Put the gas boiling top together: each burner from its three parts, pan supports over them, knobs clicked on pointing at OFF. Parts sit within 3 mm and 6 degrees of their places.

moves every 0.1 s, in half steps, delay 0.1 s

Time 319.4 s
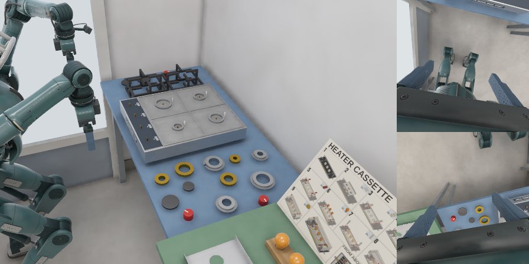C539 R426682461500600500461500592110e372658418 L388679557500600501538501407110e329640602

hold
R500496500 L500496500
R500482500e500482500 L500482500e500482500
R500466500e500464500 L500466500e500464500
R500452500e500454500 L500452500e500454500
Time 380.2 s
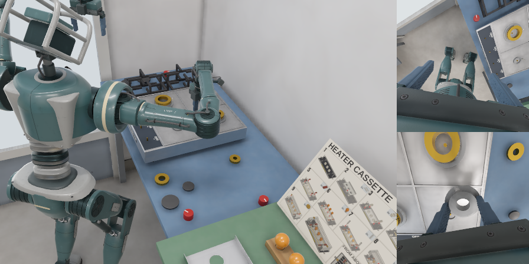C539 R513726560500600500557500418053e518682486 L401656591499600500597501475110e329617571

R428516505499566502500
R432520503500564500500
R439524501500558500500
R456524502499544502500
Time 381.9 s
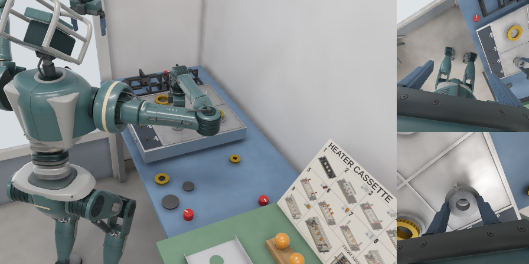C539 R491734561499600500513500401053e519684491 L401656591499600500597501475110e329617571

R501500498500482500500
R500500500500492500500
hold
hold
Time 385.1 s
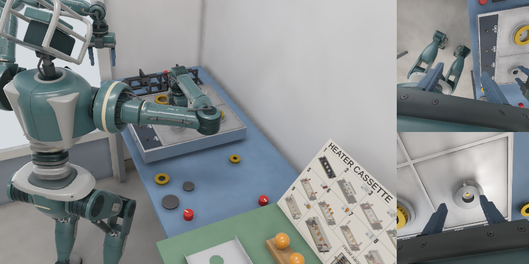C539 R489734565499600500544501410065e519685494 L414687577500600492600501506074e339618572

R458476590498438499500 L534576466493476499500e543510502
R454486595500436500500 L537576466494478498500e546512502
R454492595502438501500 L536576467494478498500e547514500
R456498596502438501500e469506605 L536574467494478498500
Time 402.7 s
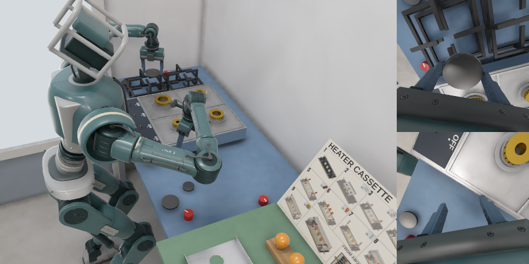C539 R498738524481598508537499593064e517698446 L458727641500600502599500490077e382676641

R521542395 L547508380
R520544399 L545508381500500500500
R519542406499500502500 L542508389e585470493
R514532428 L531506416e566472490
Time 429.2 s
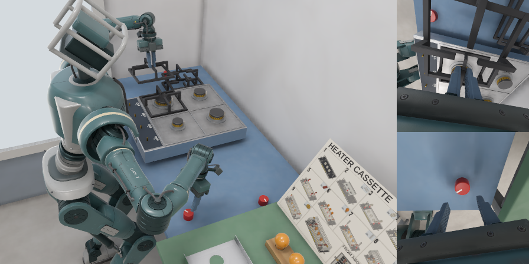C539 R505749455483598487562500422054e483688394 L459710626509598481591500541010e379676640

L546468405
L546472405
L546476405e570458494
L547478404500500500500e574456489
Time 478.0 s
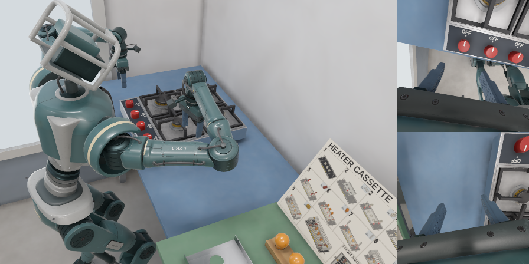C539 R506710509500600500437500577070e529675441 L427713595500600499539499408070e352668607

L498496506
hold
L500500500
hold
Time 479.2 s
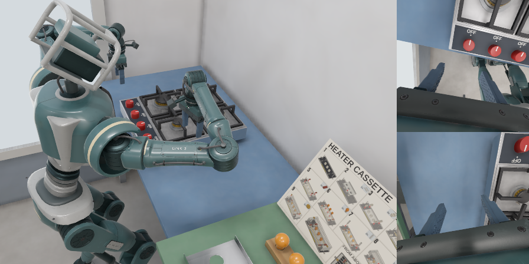C539 R506710509500600500437500577070e529675441 L425711597499600500539500408070e351669606

done
